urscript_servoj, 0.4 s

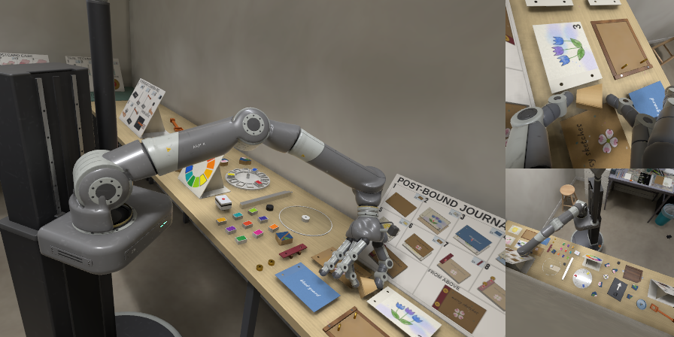R joints -48 68 -36 55 -28 84 150, 729 229 32, 19 -58 -80, -82 -53 20, 58, tips 0 -42 176, 30 125 157, 0 40 178, -30 124 157. Torso joints 657. Base. Camera 576 -537 625, -25 88 -40, 94 32 12
servoj([-0.8369, 1.1883, -0.6308, 0.9526, -0.4812, 1.4674, 2.6244])
rq_move(158)
set_thumb([0.000, -0.042, 0.176])
set_index([0.030, 0.125, 0.157])
set_middle([0.000, 0.040, 0.178])
set_ring([-0.030, 0.124, 0.157])
set_torso([0.657])
set_base([0.000, 0.000, 0.0000])

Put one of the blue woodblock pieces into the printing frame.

servoj([-0.8347, 1.1895, -0.6304, 0.9503, -0.4824, 1.4725, 2.6185])
rq_move(209)
set_thumb([0.000, -0.027, 0.176])
set_middle([0.000, 0.025, 0.178])
set_ring([-0.030, 0.125, 0.157])
set_base([0.000, 0.000, -0.0001])
